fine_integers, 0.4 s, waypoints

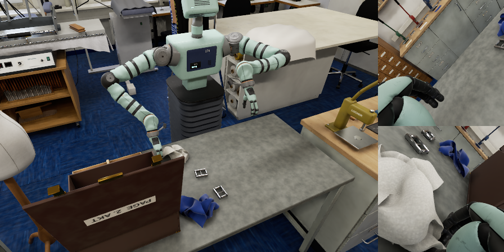R 369 -379 11, 2 0 -100, 100 -8 1, 14, tips 13 29 103, 17 55 105, 4 56 105. L 475 82 252, 0 0 -100, -100 0 0, 65, tips 13 -1 104, 18 -78 105, 3 -78 105. Base. Camera 1308 -578 935, -74 30 -61, 38 92 -2
36873,-37903,1136,23027,21241,195,1388,1291,2896,10325,1727,5478,10463,365,5609,10474,47540,8217,25247,-22146,22254,3,6470,1264,-73,10450,1770,-7798,10548,318,-7806,10524,0,0,0

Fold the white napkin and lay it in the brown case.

36750,-37935,945,23038,21248,165,3210,1301,1430,10488,1795,6016,10519,364,5847,10537,47556,8188,25251,-22151,22259,-8,6477,1269,-71,10447,1774,-7793,10551,322,-7824,10525,-2,8,0
